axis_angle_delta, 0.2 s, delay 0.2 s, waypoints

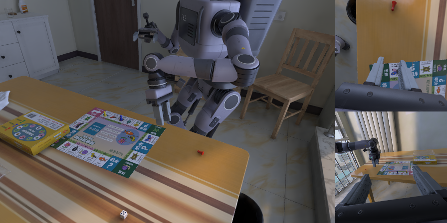R 352 -69 247, 41 91 -7, 91 -41 1, 94. L 393 442 81, -10 30 -95, 79 60 11, 34. Camera 588 1043 518, -28 -80 -53, -95 30 4

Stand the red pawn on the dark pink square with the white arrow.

right position: 0.0 0.0 0.0
left position: -5.5 5.9 -1.0; rotation: 0.71 0.70 -0.08 24.5
